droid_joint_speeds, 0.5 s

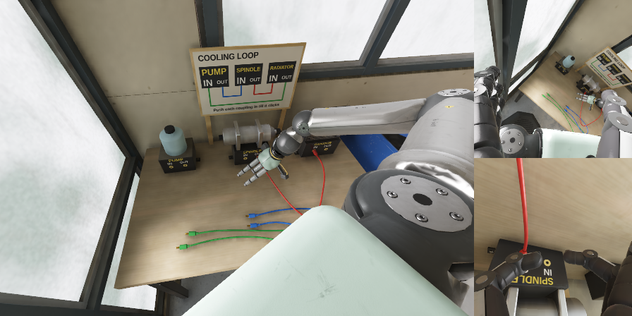R joints 79 87 -105 119 -45 -18 20, 453 -415 944, 38 8 -92, -6 100 6, 24, tips 0 -22 128, 23 101 131, 0 20 130, -23 101 131. L joints 56 144 38 115 -73 72 -100, 186 227 1621, 77 -18 -62, 8 -92 37, 126, tips 0 76 145, 23 -74 147, 0 -74 147, -23 -74 147. Torso joints 844. Base. Head -36 49. Camera 114 -48 1569, 53 -39 -75, -59 -81 0

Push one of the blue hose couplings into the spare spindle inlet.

[-0.15, 0.08, 0.00, 0.37, 0.00, 0.23, -1.14, 0.81, 0.000, 0.000, 0.000, 0.000, 0.000, 0.000, 0.000, 0.000, 0.000, 0.000, 0.000, 0.000, 0.00, 0.00, 0.00, 0.00, 0.00, 0.00, 0.00, 0.00, 0.000, 0.000, 0.000, 0.000, 0.000, 0.000, 0.000, 0.000, 0.000, 0.000, 0.000, 0.000, 0.000, 0.000, 0.000, 0.000, 0.00, 0.00]
